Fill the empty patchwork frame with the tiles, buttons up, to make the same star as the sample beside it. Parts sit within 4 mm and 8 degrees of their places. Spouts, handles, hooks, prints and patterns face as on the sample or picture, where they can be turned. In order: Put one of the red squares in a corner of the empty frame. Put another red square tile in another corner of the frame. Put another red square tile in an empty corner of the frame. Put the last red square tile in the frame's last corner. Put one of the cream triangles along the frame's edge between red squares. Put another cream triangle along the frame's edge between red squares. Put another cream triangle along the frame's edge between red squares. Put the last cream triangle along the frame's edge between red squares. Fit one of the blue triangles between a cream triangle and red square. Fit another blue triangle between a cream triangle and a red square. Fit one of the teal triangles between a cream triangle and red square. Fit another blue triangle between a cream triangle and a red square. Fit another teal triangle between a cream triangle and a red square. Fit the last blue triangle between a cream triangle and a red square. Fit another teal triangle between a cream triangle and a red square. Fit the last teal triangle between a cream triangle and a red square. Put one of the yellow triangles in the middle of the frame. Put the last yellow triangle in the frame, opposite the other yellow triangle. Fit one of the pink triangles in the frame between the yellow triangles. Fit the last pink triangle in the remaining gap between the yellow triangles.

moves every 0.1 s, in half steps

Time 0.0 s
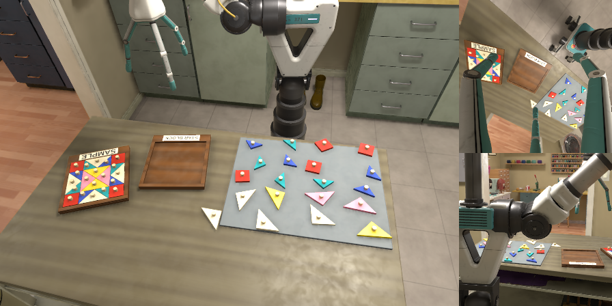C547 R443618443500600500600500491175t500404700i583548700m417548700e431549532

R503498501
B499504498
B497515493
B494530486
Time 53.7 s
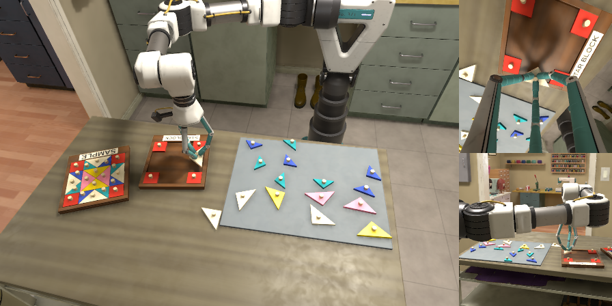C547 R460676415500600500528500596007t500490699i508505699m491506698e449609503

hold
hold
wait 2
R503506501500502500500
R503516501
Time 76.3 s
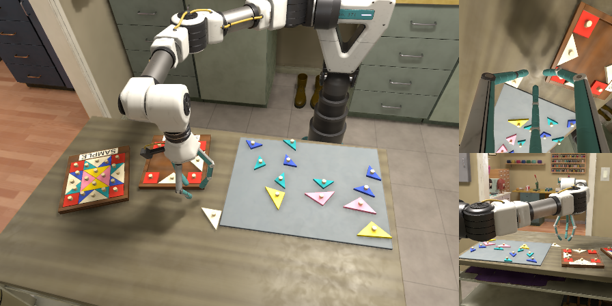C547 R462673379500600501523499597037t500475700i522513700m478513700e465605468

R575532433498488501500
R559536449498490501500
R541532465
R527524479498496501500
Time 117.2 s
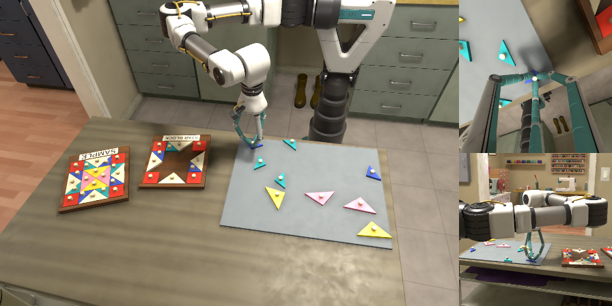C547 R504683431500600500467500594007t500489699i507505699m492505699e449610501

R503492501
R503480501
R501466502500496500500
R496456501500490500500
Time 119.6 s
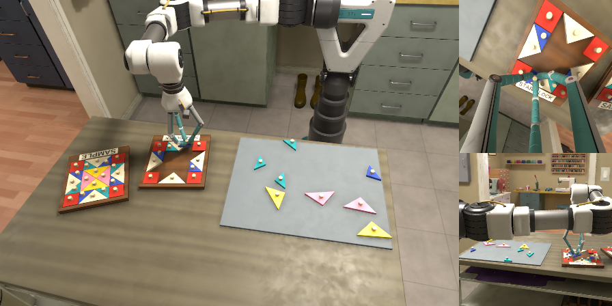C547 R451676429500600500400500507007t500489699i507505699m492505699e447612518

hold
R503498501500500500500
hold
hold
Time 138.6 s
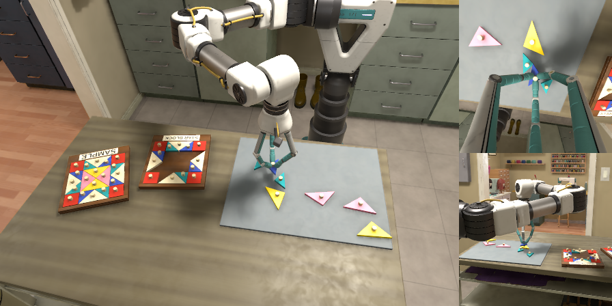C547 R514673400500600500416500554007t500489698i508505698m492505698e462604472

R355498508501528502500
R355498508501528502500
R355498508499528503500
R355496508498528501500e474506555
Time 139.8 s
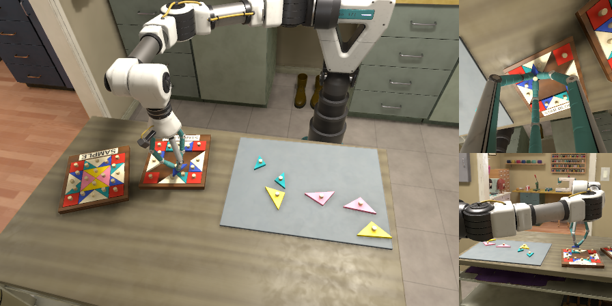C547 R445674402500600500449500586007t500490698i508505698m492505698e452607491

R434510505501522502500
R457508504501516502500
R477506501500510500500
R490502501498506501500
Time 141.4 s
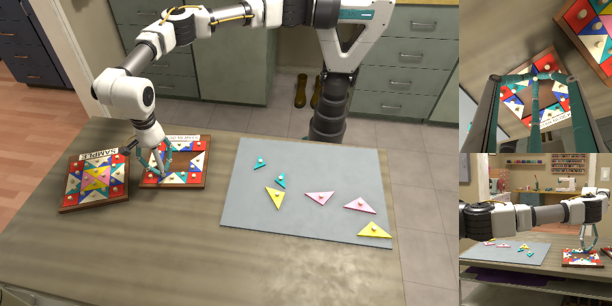C547 R435682402500600500459500591007t500490698i508505698m492505698e452610491

hold
R503498501
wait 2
Rt500503500i496497499m504498499
R503496501500498500500t500499500i499500500m500499500
Ri501500500m499500500
Rt500498500i501501500m499501500
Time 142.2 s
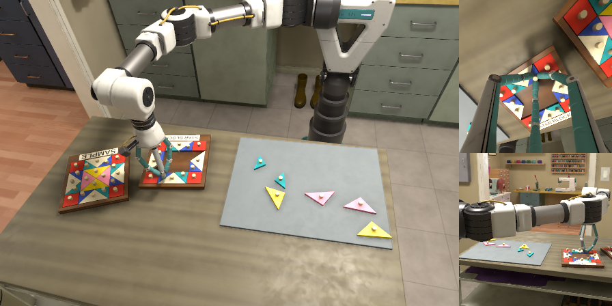C547 R434682402500600500458500591010t500488698i509506699m490505699e453610490

Rt500499500i501501500m499501500
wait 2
R503486503t500496500i505503500m495503500
R505474503t500489500i511506500m490506500
R509462501t500489501m490505501
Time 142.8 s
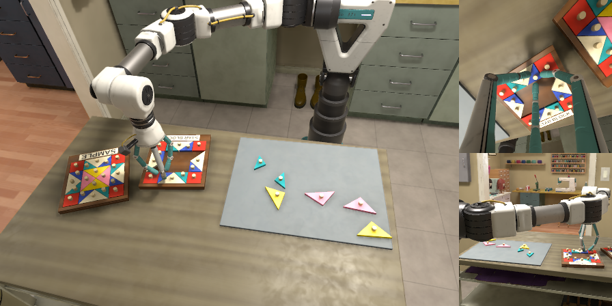C547 R435680402500600500458500591029t500479699i518511699m482510699e453610490

R517456501500498500500i506503501m494503501
R535460499500496500500
R558466498500492500500t500499500m499501500
R585474495500492500500i501500500e502488499
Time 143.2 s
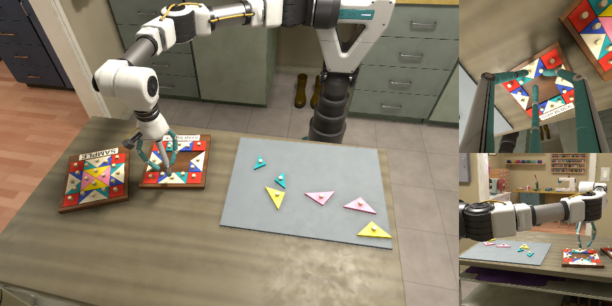C547 R440674402500600500455500590037t500475699i521513700m478512700e453608490

R607480492500490500500
R625486490500490500500
R633492490500490500500
R640496490500490500500
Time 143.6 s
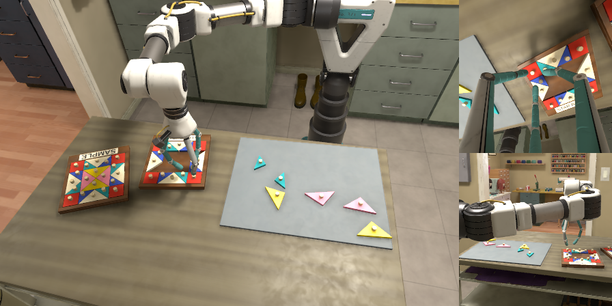C547 R460672400500600500451500587038t500475699i522513700m478513700e453606489

R640498492500492500500
R640498492500490500500
R640496490501490497500e518494460
R640496490501490497500
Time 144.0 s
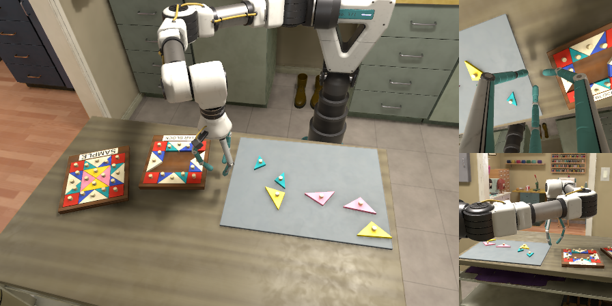C547 R482672398500600500446500584038t500475699i522513700m478513700e456606484

R640496490500490500500
R640498490500490500500
R638500490500490500500
R630508491499490498500
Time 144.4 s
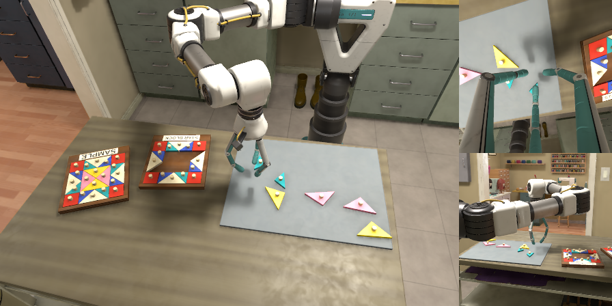C547 R504672396499600500441500581038t500475699i522513700m478513700e461605474

R620518492499490498500
R599524495499492498500e532506451
R578528495500492500500
R554524497500494500500
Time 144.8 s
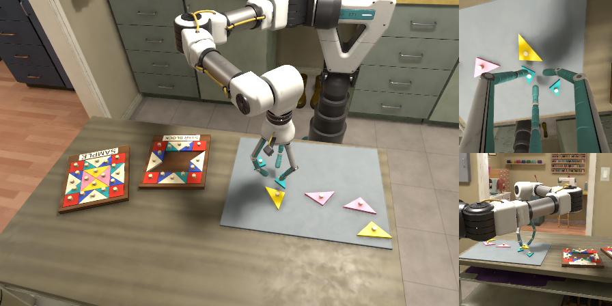C547 R519677394500600500438500578038t500475699i522513700m478513700e466605466

R535518499
R519510500
hold
R505500503
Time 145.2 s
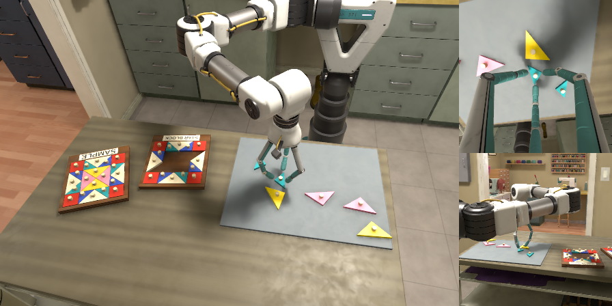C547 R522679394500600500437500577038t500475699i522513700m478513700e468606464

hold
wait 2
R503508501t500505500i495497500m505497500
R503518501t500511500i490494500m510494500
R503522501t500512500i489494500m511494500
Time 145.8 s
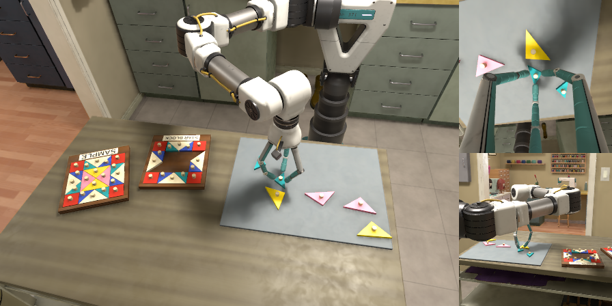C547 R522680394500600500437500577026t500481699i517510700m483510700e468606464

R501520502t500502500i498499500m501499500
Rt500505499i493496498m507496498
Rt500502500i497499500m503498500
R503500501t500504500i496498500m504498500
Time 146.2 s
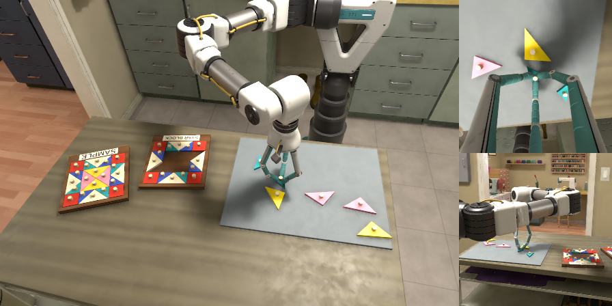C547 R522683394500600500437500577010t500488699i509505699m491505699e467608464

Rt500501499i498499499m501499499
Rt500505498i493496497m507496497
Rt500506497i491495496m509495496
Rt500506498
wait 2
R503486501
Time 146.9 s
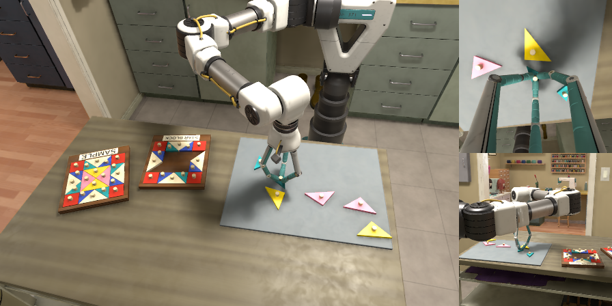C547 R522683394500600500437500577007t500489698i508505698m492505698e467608464

R503472501
R497460503500504500500
R490454508500510500500
R470458516500520500500
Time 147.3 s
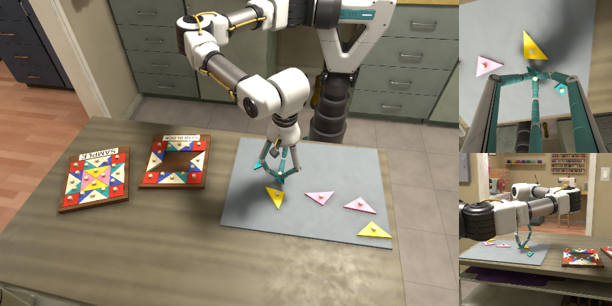C547 R521677395500600500439500579007t500489698i508505698m492505698e467606464

R447464526500528500500
R420472539500534500500
R396480549500536500500e449498582
R382488556500536500500e445502596
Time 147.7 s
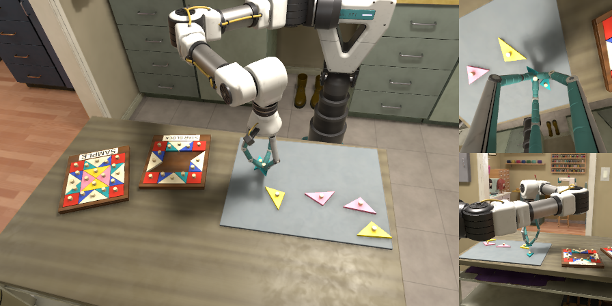C547 R508673400500600500454500589007t500489698i508505698m492505698e461605473

R373492561500536500500e446508604
R369496562500536500500e452508604
R365498563501536502500e458516602
R365498563503534501500e464512602
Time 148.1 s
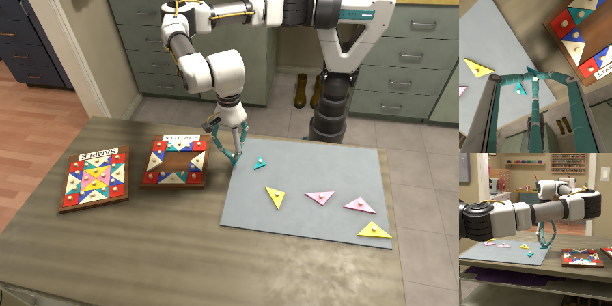C547 R486673410500600500473500596007t500489698i508505698m492505698e453606490

R367498563503534501500
R376502558501536502500
R387506554501536502500
R408510545501534502500
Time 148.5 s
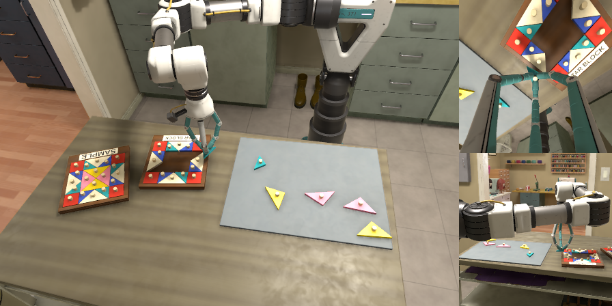C547 R466674419500600500493500600007t500489698i508505698m492505698e449608505

R428512536501532502500
R451510525500524500500
R470508516500518500500
hold
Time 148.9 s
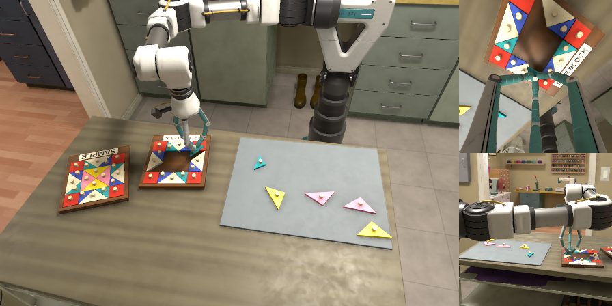C547 R458676423501600500506500600007t500489698i508505698m492505698e448610511

R495500504
hold
hold
hold
R503506501
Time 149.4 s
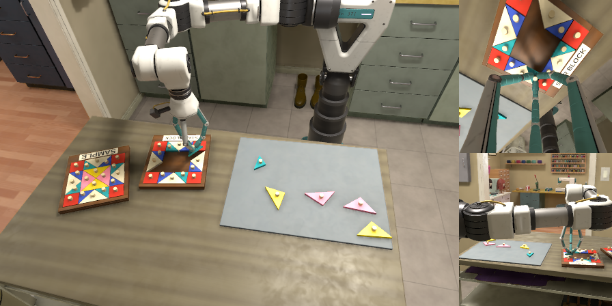C547 R457676423500600500507500600007t500489698i508505698m492505698e448610512

R503516501
R503522501
R503522501
R505518503
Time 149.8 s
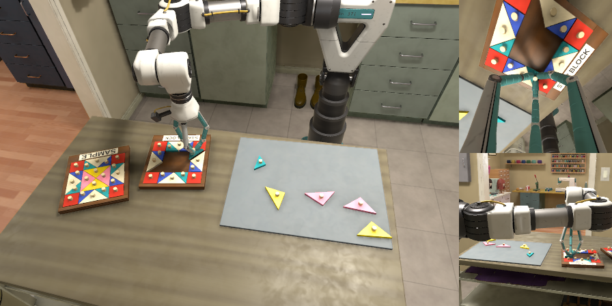C547 R457680423500600500507500600007t500489698i508505698m492505698e448611512

R507514502
R507508502498502501500
R507506502
hold
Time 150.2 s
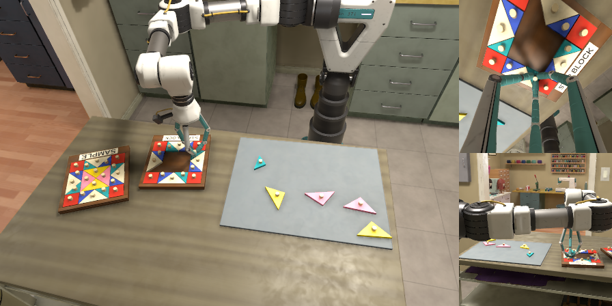C547 R458682423500600500508500600007t500489698i508505698m492505698e447611512

R505500503500500500500
R503498501
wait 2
Rt500504499i494497498m506496498
Rt500501499i498499499m502499499
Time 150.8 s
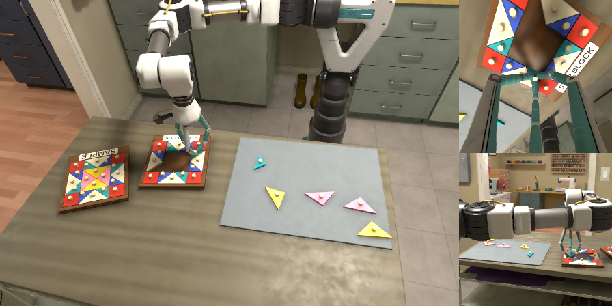C547 R458682423500600500508500600008t500488698i509505698m491505698e447611512

Rt500499500i501500500m499500500
Rt500499500i501501500m499501500
Rt500499500i501501500m499501500
hold
Ri501500500
hold
R503490501t500495500i507504500m493504500
R503480501t500489501i514508501m486508501
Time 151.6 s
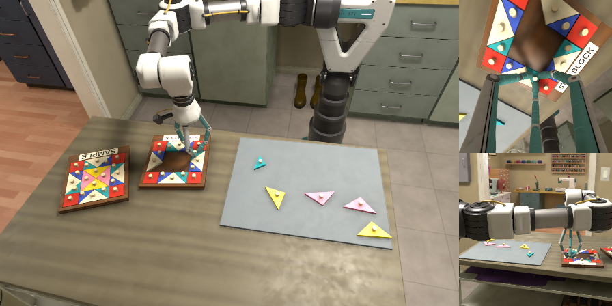C547 R458681423500600500508500600020t500484698i514508698m486508698e447611512

R506468500500498500500t500490501i511506501m489507501
R511458501500494500500t500494501i505503501m495503501
R524458496500488500500
R544462492500480500500t500499500
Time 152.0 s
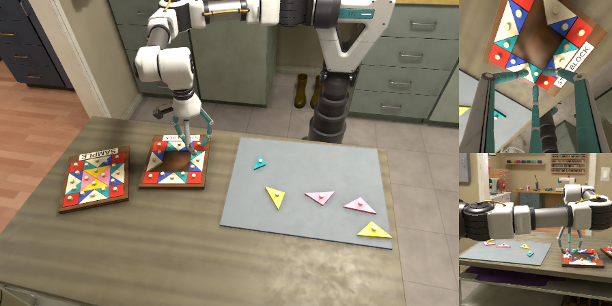C547 R459676423500600500504500600038t500475699i522513700m478513700e448610511

R569470486500476500500t500499500
R592478480501472502500e506486462
R610484476501472502500e508484455
R622490474500472500500
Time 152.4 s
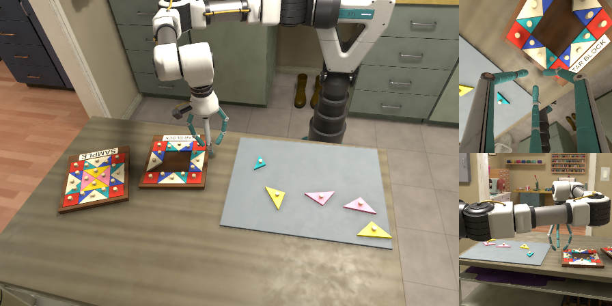C547 R474673420500600500489500599038t500475699i522513700m478513700e449608505

R628494473500472500500
R630496472500472500500
R628502473500472500500
R620512475499472498500
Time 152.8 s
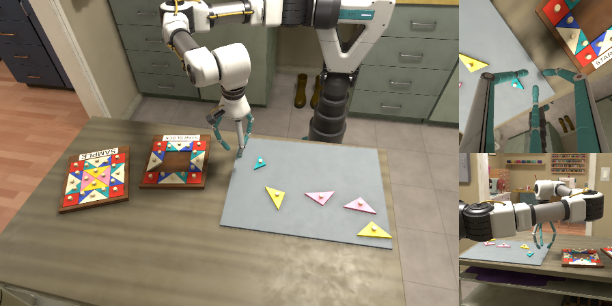C547 R494673415499600500474500596038t500475699i522513700m478513700e452606494

R605522480499472498500e522500440
R584528485499474498500
R562526490500478500500
R542522493500484500500
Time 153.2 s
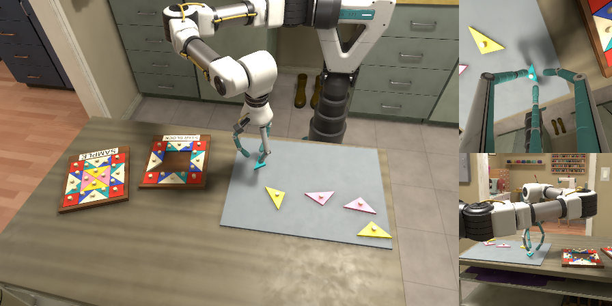C547 R507677412500600500460500592038t500475699i522513700m478513700e455606484

R526516496500490500500
R513508500499494498500
hold
hold
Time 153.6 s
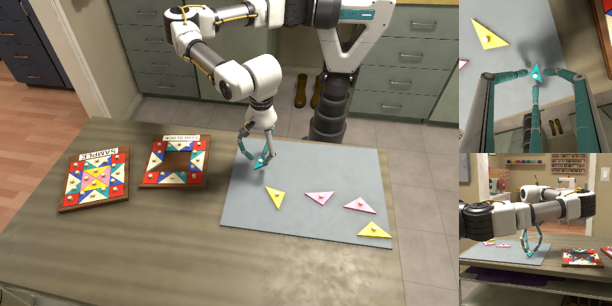C547 R509679411500600500457500590038t500475699i522513700m478513700e456607482

hold
R503508501t500502500i498499500m502498500
R503518501t500508500i493496500m507496500
R503522501t500512500i490494500m510494500
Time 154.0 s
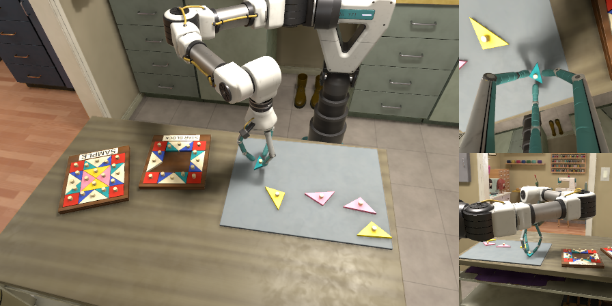C547 R509681411501600500457500590027t500481699i518510700m483510700e456607483

R502518499t500512500i489494500m511494500
Rt500503499i496498499m504498499
Rt500507498i491495497m509495497
Rt500500501i499500500m501499500
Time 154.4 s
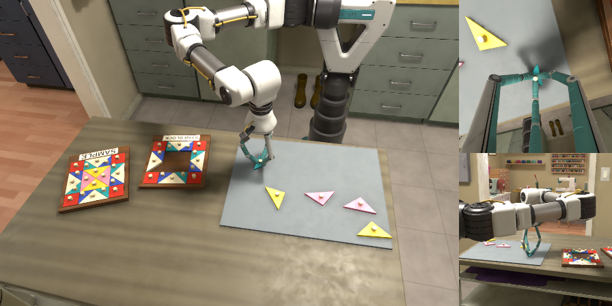C547 R509683411500600500457500590008t500489699i509505698m491505699e456608482

Rt500504500i495497499m505497499
Rt500507497i491494496m510494496
hold
hold
Rm508495497
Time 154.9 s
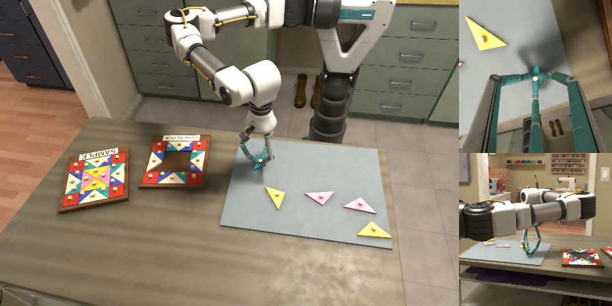C547 R509683411500600500457500590007t500490698i509505698m492505699e456608482

hold
Ri492495497
R503492501
R503480501
R501466502501502502500
R494456502501504502500
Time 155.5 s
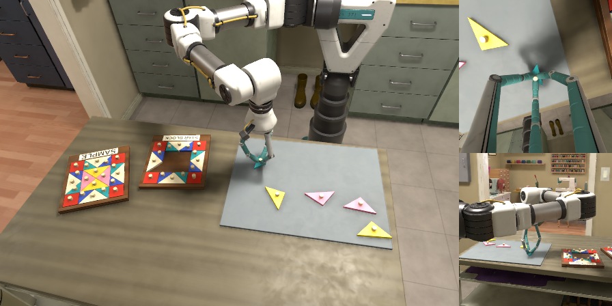C547 R509681411500600500457500590007t500490698i509505698m492505699e456608482

R480456502500510500500
R458460501500514500500
R430468500500518500500
R403476498500520500500e480498549
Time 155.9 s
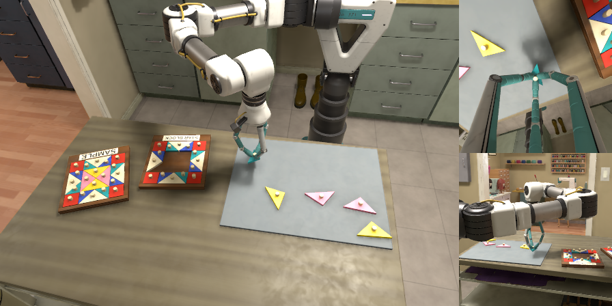C547 R503674411500600500463500593007t500490698i509505698m492505699e455606485

R384484498500520500500e480500553
R369490499500520500500e480502555
R363494499501520502500
R360496498501520502500
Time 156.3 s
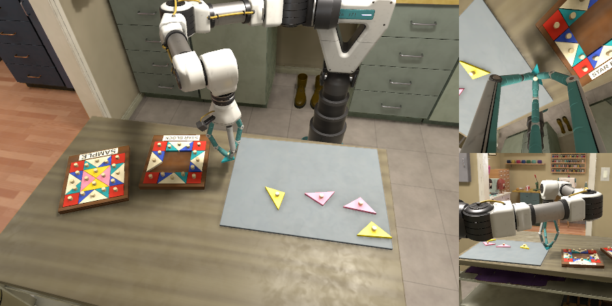C547 R483673411501600500474500597007t500490698i509505698m492505699e452606494

R358498498499522503500
R358498498499522503500
R359498500499522503500
R361496500501520502500
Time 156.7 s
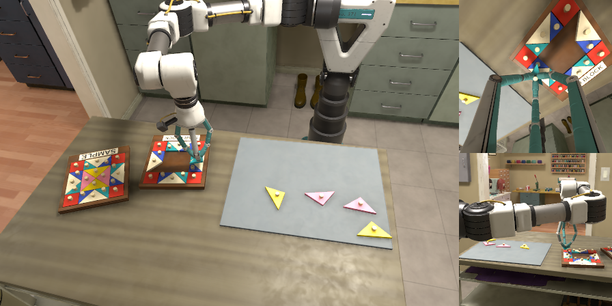C547 R460673410500600500486500599007t500490698i509505698m492505699e450607498

R365500498501520502500
R375504497499520503500
R392508500499520503500e503500489
R414510501499520503500
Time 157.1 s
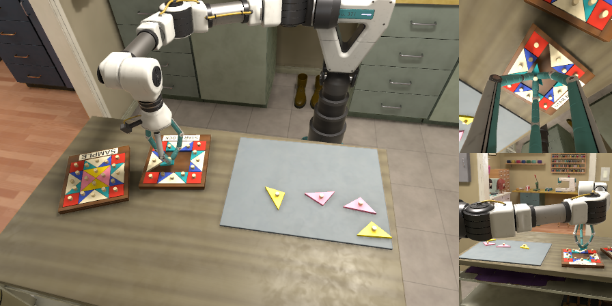C547 R438674410500600500497500600007t500490698i509505698m492505699e450608498

R437510502499516503500
R458508501499512503500
R477504499
R490502501500504500500
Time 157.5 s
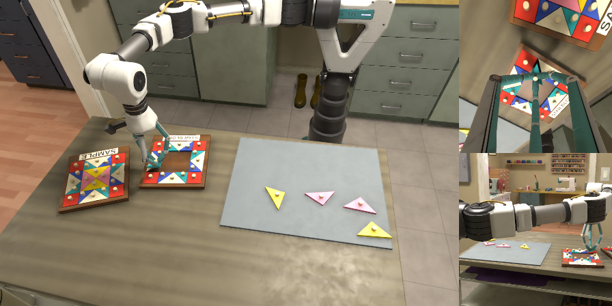C547 R429676410500600500505500600007t500490698i509505698m492505699e451608497

R498498501500502500500
hold
hold
hold
R504506501
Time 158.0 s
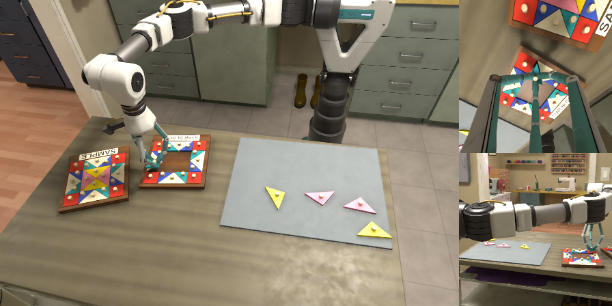C547 R429676409500600500506500600007t500490698i509505698m492505699e451608496

R505516503500502500500
R505522503
R503522503
R501518502
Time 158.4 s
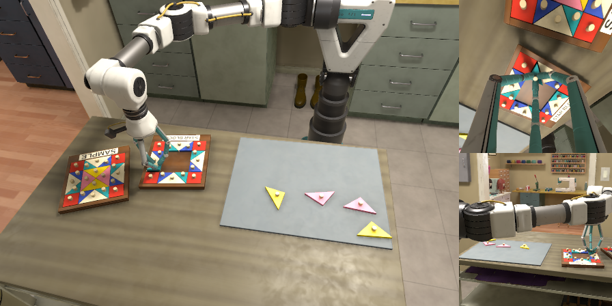C547 R429680409500600500506500600007t500490698i509505698m492505699e451609496

R499512503
R498508501
R499506503
hold
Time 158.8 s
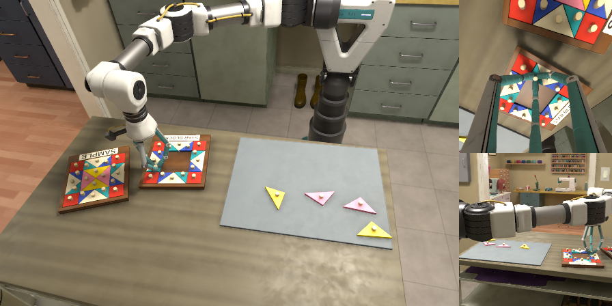C547 R428681409500600500507500600007t500490698i509505698m492505699e451610496

hold
hold
hold
Rt500503499i496498498m504497498
Rt500501500i500500501m500500501
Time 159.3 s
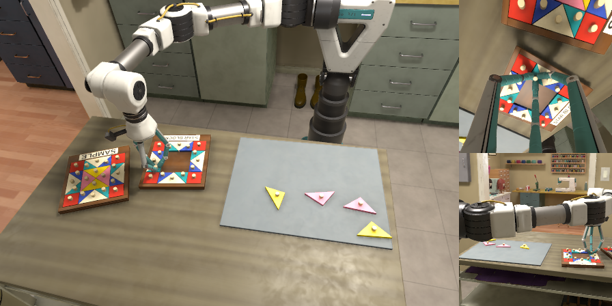C547 R428682409500600500507500600008t500489698i509505698m491505699e451610496

R503496501500498500500t500499500i501500500m499501500
Rt500498500i501501500m499501500
R503498501i501501499m498501499
Rt500499500
Ri502501500m498501500
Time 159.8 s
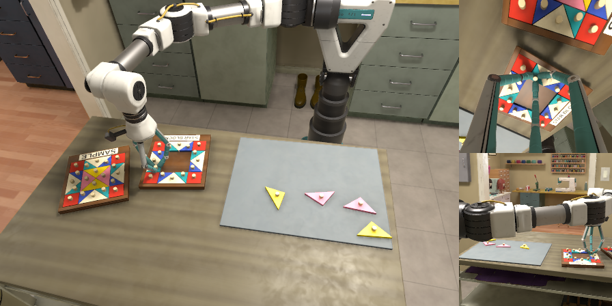C547 R428682409500600500506500600013t500487699i511506698m489507698e451610496

Rt500498501i502501501m498501501
R503490501t500493501i507504501m494504501
R503480503500502500500t500487501i511506501m489506501
R506468500t500489500
R512460498t500495500i504502500
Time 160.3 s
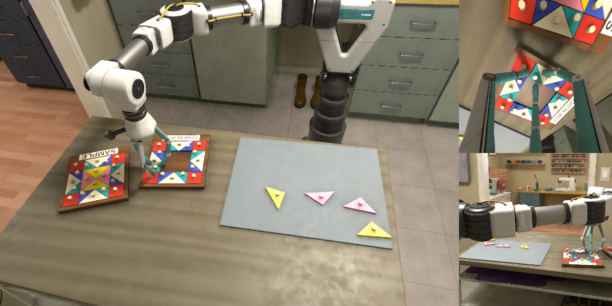C547 R428680410500600500506500600036t500475700i521512700m479512700e451610496

R527458491m499500500
R547462484t500501500
R575468473
R602476464
